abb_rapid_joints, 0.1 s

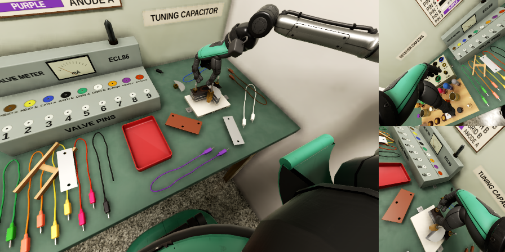R joints 115 86 -109 118 92 -50 -1, 475 -294 930, -1 2 -100, 85 53 0, 16, tips 15 31 124, 24 63 125, 6 63 125, -10 40 66, -22 39 60. L joints 85 127 -51 140 105 -65 20, 320 378 1071, 0 0 -100, -100 0 0, 96, tips 15 12 123, 21 -106 124, 4 -106 125, -13 -107 122, -28 -104 102. Torso joints 221. Base. Head -28 47. Camera 134 -37 1260, 49 -32 -81, -46 -89 7
T_ROB_R: MoveAbsJ [115.4,86.3,-109.4,117.7,91.7,-50.1,-1.0], vmax, fine, tool0;
T_ROB_R: g_MoveTo 16.5;
T_ROB_R: Set_thumb [14.8,31.3,123.8];
T_ROB_R: Set_index [23.5,62.9,125.2];
T_ROB_R: Set_middle [6.1,62.7,125.4];
T_ROB_R: Set_ring [-9.9,40.2,66.0];
T_ROB_R: Set_little [-21.6,39.1,59.7];
T_ROB_L: MoveAbsJ [85.1,127.5,-51.5,140.2,105.0,-65.5,19.6], vmax, fine, tool0;
T_ROB_L: g_MoveTo 96.0;
T_ROB_L: Set_thumb [15.1,12.0,123.1];
T_ROB_L: Set_index [21.1,-105.7,124.2];
T_ROB_L: Set_middle [4.0,-106.2,125.3];
T_ROB_L: Set_ring [-12.5,-106.9,121.5];
T_ROB_L: Set_little [-28.1,-104.4,102.2];
Set_torso [221.0];
Set_base [0.0,0.0,0.0];
Set_head [-27.6,47.0];

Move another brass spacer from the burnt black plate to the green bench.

T_ROB_R: MoveAbsJ [114.6,82.3,-109.2,116.0,85.9,-49.2,8.4], vmax, fine, tool0;
T_ROB_R: g_MoveTo 17.5;
T_ROB_R: Set_thumb [14.5,30.6,124.0];
T_ROB_R: Set_index [23.5,63.3,125.2];
T_ROB_R: Set_middle [6.1,63.1,125.7];
T_ROB_R: Set_ring [-9.9,40.1,66.2];
T_ROB_R: Set_little [-21.4,39.2,60.1];
Set_base [-0.1,0.0,0.0];
